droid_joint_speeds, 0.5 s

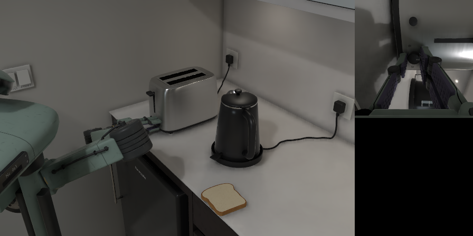R joints 81 115 -103 138 -164 93 29, 712 -260 949, 71 -70 -10, 5 -9 99, 23. Torso joints 569. Camera -536 -665 1685, 85 21 -48, 22 -97 -3

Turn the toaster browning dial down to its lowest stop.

[0.00, -0.02, 0.00, 0.00, -0.01, 0.02, -0.05, 0.73, -0.001]
